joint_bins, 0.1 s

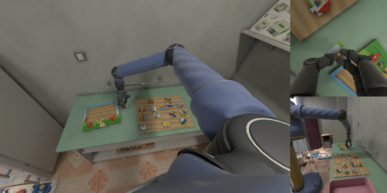R joints 83 32 -110 81 -66 -3 18, 838 -234 79, 1 -1 -100, -52 86 -1, 0, tips 0 -13 176, 15 12 178, -15 4 176. Torso joints 823. Base. Head -31 45. Camera 128 -48 901, 60 -36 -71, -51 -86 0

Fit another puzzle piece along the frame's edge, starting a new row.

127 121 130 126 126 127 133 0 128 128 128 128 128 128 128 128 128 128 128 128 128 128 128
